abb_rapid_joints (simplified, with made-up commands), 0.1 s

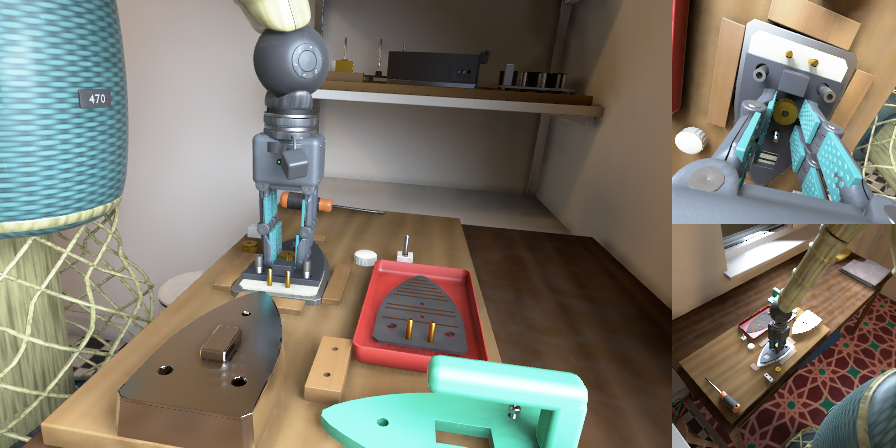R joints 142 0 20 126 -35 -21 127, 565 -70 58, 1 0 -100, -98 -20 -1, 27. Torso joints 547. Camera 798 -593 280, -29 90 -31, 94 32 5
MoveAbsJ [142.5,-0.4,19.8,126.3,-34.9,-20.9,127.4], v10, fine, tool0;
g_MoveTo 26.9;
Set_torso [547.2];

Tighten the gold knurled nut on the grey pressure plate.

MoveAbsJ [141.9,-0.2,20.4,125.5,-35.7,-21.8,128.4], v50, fine, tool0;
